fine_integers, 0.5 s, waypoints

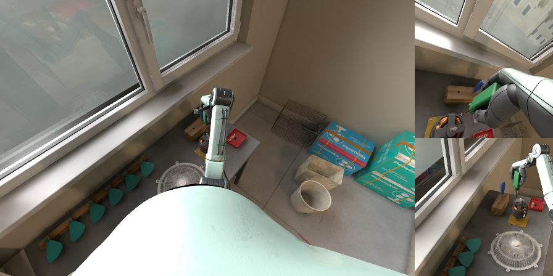R 680 -88 272, 0 0 -100, 99 14 0, 35, tips 19 29 148, 31 83 150, 8 84 150, -14 52 68. Base. Head -8 56. Camera 101 -10 935, 56 -7 -83, -13 -99 0
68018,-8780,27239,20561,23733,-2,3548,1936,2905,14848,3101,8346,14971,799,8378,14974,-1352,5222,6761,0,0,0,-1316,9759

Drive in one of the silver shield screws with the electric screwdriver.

67976,-8786,26429,20553,23721,6,2052,2362,6616,13525,2873,6330,14384,709,6449,14263,-1350,5230,6762,-1,1,-1,-1339,9767
